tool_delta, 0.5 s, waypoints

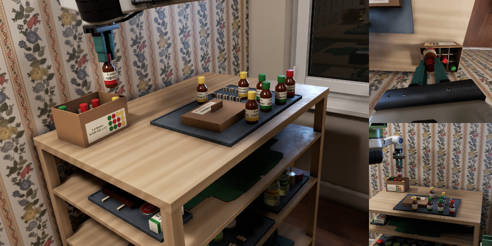R -239 177 974, 0 100 0, -48 0 -88, 23. Base. Camera 412, -3 38 92, 100 8 0

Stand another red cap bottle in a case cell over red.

R477520527500499500477 B500500500
